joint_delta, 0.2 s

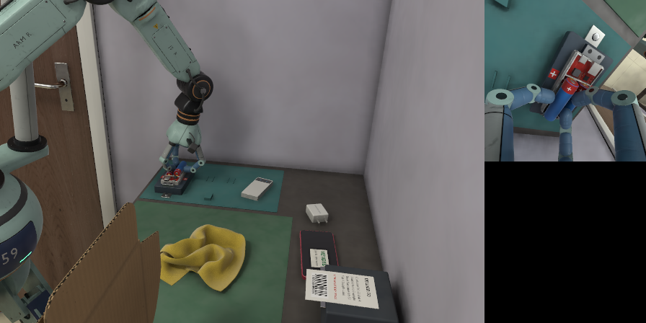R joints -59 41 99 2 46 -137, 184 437 35, -22 -7 -97, -94 -26 22, 24, tips 0 -24 132, 15 10 131, -15 9 131. Torso joints 258. Base. Camera 795 -449 556, -38 82 -42, 90 43 2

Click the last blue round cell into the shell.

R499499502500499501518t500497501i510504501m488506501
